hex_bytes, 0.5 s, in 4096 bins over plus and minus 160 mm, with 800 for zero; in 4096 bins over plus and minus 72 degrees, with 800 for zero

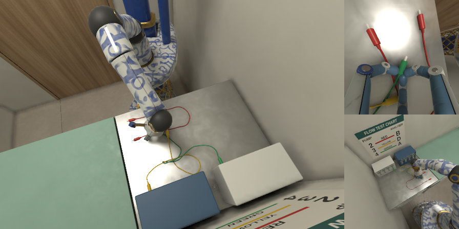R -121 723 272, -25 94 25, 50 -9 86, 7, tips 0 -15 131, 8 8 130, -5 6 130. Base. Camera 731, -4 90 43, 100 4 0

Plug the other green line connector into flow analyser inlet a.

8718206D7800800800FFF8007FC80B80780D8157F57FF813800800800
